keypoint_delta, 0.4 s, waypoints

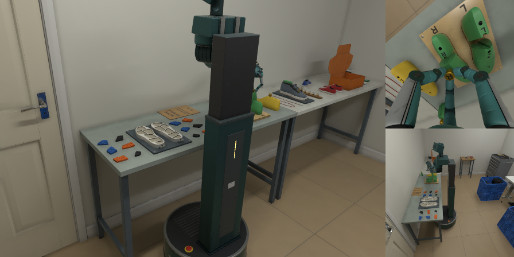R 437 603 1992, 1 100 0, -92 1 40, 15, tips 0 -17 151, 14 8 151, -13 7 151. Base. Camera 776, 1 42 91, 100 -3 0

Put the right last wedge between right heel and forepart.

R500510500488500506514500495t500522487i476480481m524484482 B500500500
